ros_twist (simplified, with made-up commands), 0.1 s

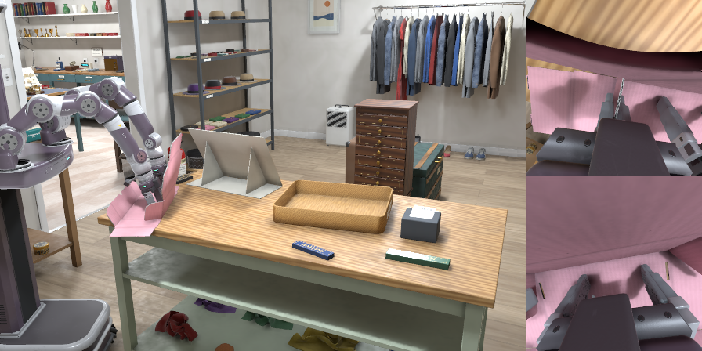R 535 -24 798, 30 0 -95, 0 -100 0, 94. L 531 125 818, 15 0 -99, -1 -100 0, 8. Base. Camera 1036 -1930 1514, -3 95 -30, 100 3 -2

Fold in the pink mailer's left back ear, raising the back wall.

right_twist: {linear: {x: 0.000, y: 0.000, z: 0.000}, angular: {x: 0.00, y: 0.00, z: 0.00}}
right_gripper: {position: 0.094}
left_twist: {linear: {x: -0.011, y: 0.000, z: -0.007}, angular: {x: 0.00, y: 0.00, z: 0.00}}
left_gripper: {position: 0.008}
cmd_vel: {linear: {x: 0.000, y: 0.000}, angular: {z: 0.00}}
